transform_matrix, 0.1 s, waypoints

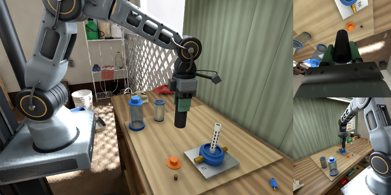R 515 -94 245, 1 0 -100, -13 -99 0, 40. Base. Camera 293 -525 497, 20 88 -43, 97 -22 -1
matrix: 0.991 -0.134 0.008 0.515 -0.134 -0.991 0.004 -0.094 0.007 -0.005 -1.000 0.245; gripper: 0.040
base: 0.000 0.000 0.000

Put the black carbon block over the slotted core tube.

matrix: 0.990 -0.142 0.010 0.568 -0.142 -0.990 0.001 -0.126 0.010 -0.003 -1.000 0.289; gripper: 0.032
base: 0.001 0.000 0.001
